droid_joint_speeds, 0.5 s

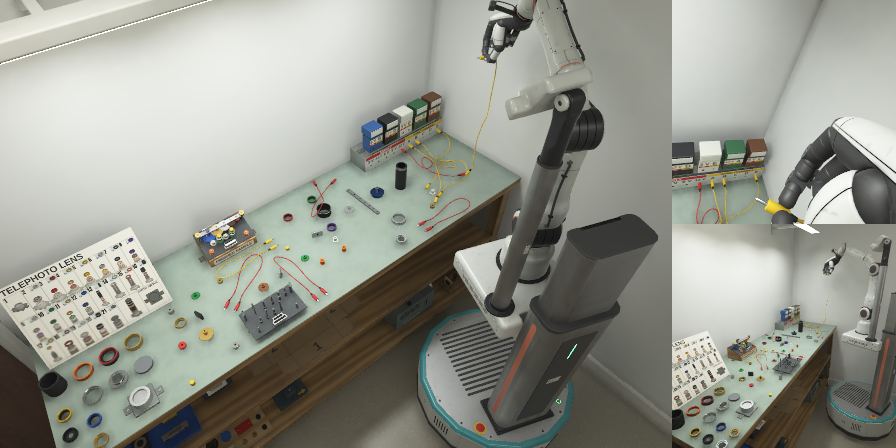R joints 13 -9 77 -18 87 -16, 556 -49 1395, 7 21 -97, 95 -31 0, 0, tips 25 54 155, 26 80 156, 10 64 89, -15 61 79, -31 59 72. Torso joints 513. Base. Camera -680 776 2110, 68 -15 -72, -28 -96 -7

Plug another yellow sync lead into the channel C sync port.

[0.00, 0.00, 0.00, 0.00, 0.00, 0.00, 1.00, 0.000, 0.000, 0.000, 0.000, 0.000, 0.000, 0.000, 0.000, 0.000, 0.000, 0.000, 0.000, 0.000, 0.000, 0.000, 0.000, 0.016, -0.009, 0.000]
